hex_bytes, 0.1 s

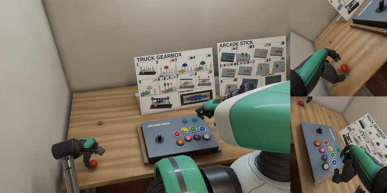R 253 663 634, 0 100 1, -78 0 63, 29, tips 16 17 107, 16 77 107, 6 44 75, -10 40 66, -21 39 60. L -232 733 515, 0 100 -1, -9 -1 -100, 53, tips 15 -13 124, 24 -80 125, 7 -81 126, -10 -41 66, -21 -39 59. Base. Camera 789, -1 63 78, 100 2 0

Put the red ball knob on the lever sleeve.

800800800800800800B3A8008008008008008008008008008008008008008008007FB7FE8537F97E67E37D08017D48017F38288007F4827801800800800800800800800800800
